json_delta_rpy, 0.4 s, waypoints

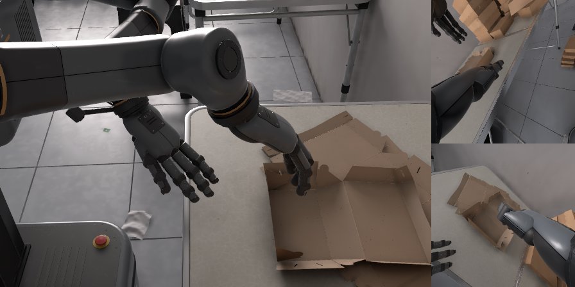R 516 -242 167, -15 -2 -99, 98 11 -15, 0, tips 58 90 68, 29 106 123, 6 107 125, -18 107 121. L 357 -116 32, 1 -1 -100, -80 61 -1, 28, tips 59 -103 74, 33 -143 97, 6 -153 101, -22 -144 97. Camera 437 -747 668, 3 75 -66, 100 -4 0

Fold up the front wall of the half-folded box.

{"done": true}
